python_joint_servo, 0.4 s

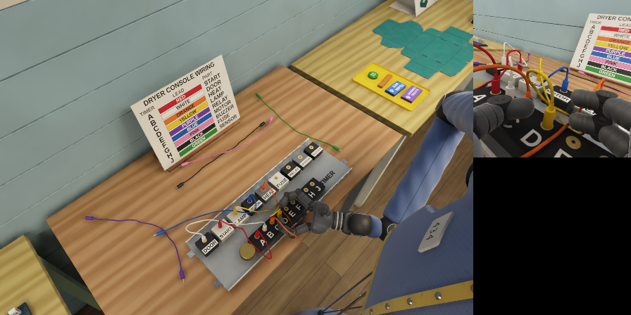R joints -2 58 -84 117 70 2 112, 439 -251 62, 96 26 -10, 27 -95 12, 40, tips 0 -32 159, 15 30 160, -15 31 160. Torso joints 894. Base. Camera 307 243 1031, 31 -52 -80, -87 -49 -2
arm.servo_j([-0.031, 1.004, -1.471, 2.050, 1.217, 0.029, 1.960])
arm.gripper.move(0.040)
arm.move_thumb(0.000, -0.032, 0.159)
arm.move_index(0.015, 0.030, 0.160)
arm.move_middle(-0.015, 0.031, 0.160)
torso.move(0.894)
base.move(0.000, 0.000, 0.000)

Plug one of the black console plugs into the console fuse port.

arm.servo_j([-0.065, 1.077, -1.465, 2.063, 1.236, 0.069, 2.011])
arm.move_thumb(0.000, -0.033, 0.159)
arm.move_middle(-0.015, 0.031, 0.161)
